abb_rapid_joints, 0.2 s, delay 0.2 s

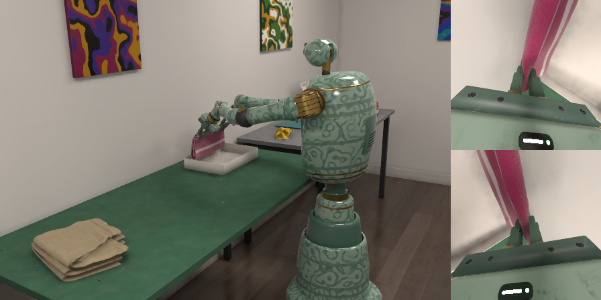R joints 72 18 -58 63 54 -76 -28, 732 -166 177, 67 0 -75, 75 -1 67, 14. L joints 80 1 -70 45 54 -73 -22, 738 55 176, 66 1 -75, -75 1 -66, 13. Torso joints 341. Base. Camera -619 2029 764, 50 -82 -27, -86 -51 -3
T_ROB_R: MoveAbsJ [71.9,18.1,-58.2,63.0,54.2,-76.2,-28.5], vmax, fine, tool0;
T_ROB_R: g_MoveTo 13.9;
T_ROB_L: MoveAbsJ [79.8,1.0,-69.8,45.0,54.1,-72.6,-22.2], vmax, fine, tool0;
T_ROB_L: g_MoveTo 13.1;
Set_torso [340.6];
Set_base [0.0,0.0,0.0];

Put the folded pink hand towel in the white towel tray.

T_ROB_R: MoveAbsJ [71.3,17.7,-58.6,61.7,52.3,-73.6,-29.0], vmax, fine, tool0;
T_ROB_R: g_MoveTo 10.1;
T_ROB_L: MoveAbsJ [79.4,0.1,-70.3,42.4,53.0,-70.0,-23.4], vmax, fine, tool0;
T_ROB_L: g_MoveTo 9.6;
Set_base [0.0,0.1,0.0];
